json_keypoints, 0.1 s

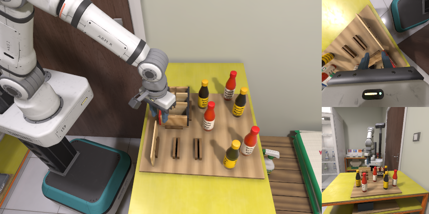R 570 53 993, 0 0 -100, -95 30 0, 36. Base. Camera 780 -364 1600, -28 58 -77, 93 35 -7
{"arm": {"points": [570.5, 53.5, 1112.8, 596.8, 45.1, 992.8, 543.7, 61.8, 992.9]}, "base": [0.0, 0.0, 0.000]}

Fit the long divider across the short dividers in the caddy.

{"arm": {"points": [568.3, 32.7, 1119.2, 595.6, 29.1, 999.1, 540.4, 36.1, 999.3]}}
